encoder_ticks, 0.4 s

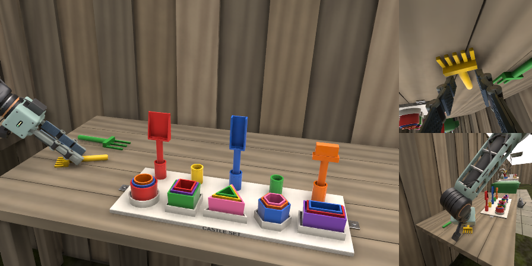R joints -22 58 18 83 -66 72 -42, 591 141 788, 30 -64 -70, 90 43 0, 40. Torso joints 276. Base. Camera -133 -392 1202, 89 24 -39, 26 -97 1
1797,2703,2256,2988,1300,2865,1574,40,276,0,0,2048

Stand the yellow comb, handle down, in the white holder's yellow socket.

1797,2702,2256,2989,1299,2864,1575,0,276,0,0,2048
